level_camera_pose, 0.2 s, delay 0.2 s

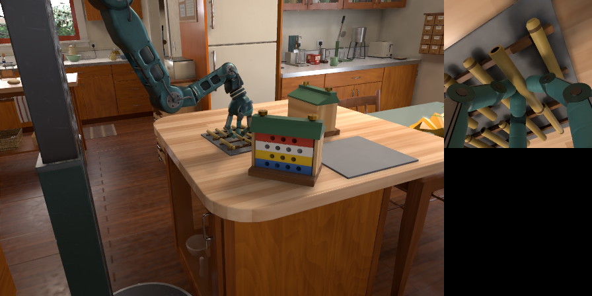R 51 412 1191, -8 98 17, -83 -16 53, 10, tips 0 -11 150, 16 9 153, -9 5 150. Base. Camera 1377, -1 37 93, 100 3 0
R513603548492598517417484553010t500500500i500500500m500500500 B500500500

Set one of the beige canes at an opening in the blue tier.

R510598531498598518426486566000t500507497i482490490m510494494
